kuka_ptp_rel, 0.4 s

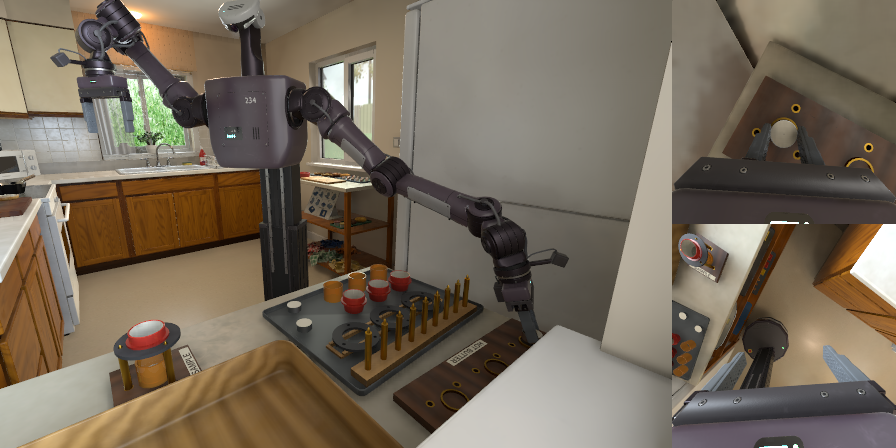R joints -9 139 37 122 -74 51 150, 375 -237 476, 0 0 -100, 0 -100 0, 110. L joints 9 46 35 40 -31 -54 60, 354 788 47, 9 37 -93, 97 -25 -1, 37. Torso joints 834. Base. Camera 1059 557 452, -93 -27 -26, -27 96 -1

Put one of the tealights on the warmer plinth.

L: PTP_REL {A1 1.29, A2 0.09, A3 -1.50, A4 -2.69, A5 1.72, A6 1.74, A7 -1.28}
L: GRIP(34.2)
